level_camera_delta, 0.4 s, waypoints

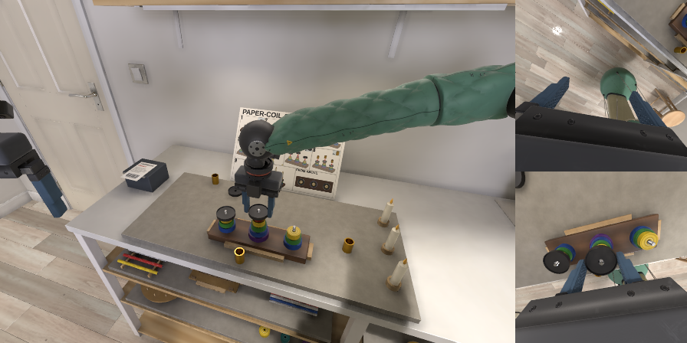R 4 445 486, 0 100 0, 95 0 -30, 55. L -375 259 283, 0 100 0, 100 0 4, 110. Camera 585, 0 55 83, 100 0 0

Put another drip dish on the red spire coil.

R500503500500500500517 L500500500
